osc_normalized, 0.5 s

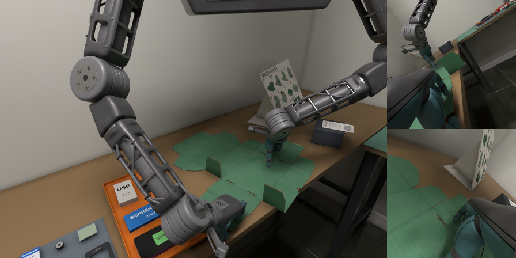R 75 -155 15, 0 0 -100, 86 -51 0, 60, tips 14 -4 125, 14 98 125, 6 43 75, -10 40 66. L -207 77 5, 16 -22 -96, -61 74 -27, 29, tips 16 -17 107, 16 -77 108, 6 -44 74, -10 -40 66. Base. Camera -587 214 513, 88 -10 -46, -13 -99 -4

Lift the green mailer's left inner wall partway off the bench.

[-0.002, 0.003, -0.001, 0.000, 0.000, 0.000, -0.27, 0.003, -0.004, -0.006, 0.000, 0.000, 0.000, 0.000, 0.000, 0.000, 0.000, 0.000, 0.000, 0.059, -0.070, 0.005, 0.000, -0.001, 0.005, 0.36, 0.000, 0.000, 0.000, 0.000, 0.000, 0.000, 0.000, 0.000, 0.000, 0.000, 0.000, 0.000, 0.000, 0.000, 0.000]
